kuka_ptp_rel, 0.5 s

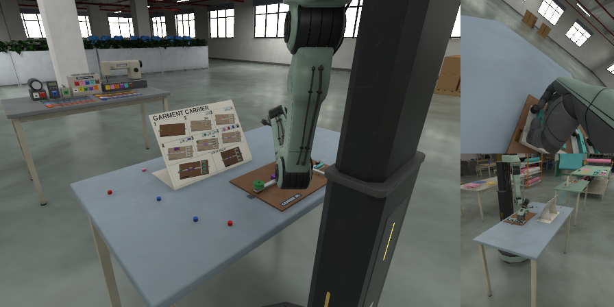R joints 43 2 110 -31 -85 49, 369 -399 872, 1 -7 -100, -11 -99 6, 12, tips 22 34 129, 24 77 128, 8 52 89, -13 49 80. Torso joints 692. Base. Camera -301 604 1387, 68 -62 -40, -67 -74 0

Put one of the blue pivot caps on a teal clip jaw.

PTP_REL {A1 -4.95, A2 1.12, A3 9.03, A4 -1.16, A5 -9.48, A6 -3.21}
GRIP(8.1)
SET_thumb({thumb_x 0.1, thumb_y -0.1, thumb_z 0.2})
SET_index({index_x 0.5, index_y -3.6, index_z -2.6})
SET_middle({middle_x 0.3, middle_y -0.2, middle_z 0.8})
SET_ring({ring_x 0.0, ring_y 0.1, ring_z -0.4})
SET_base({forward 0.1, left 0.0, turn_left 0.04})
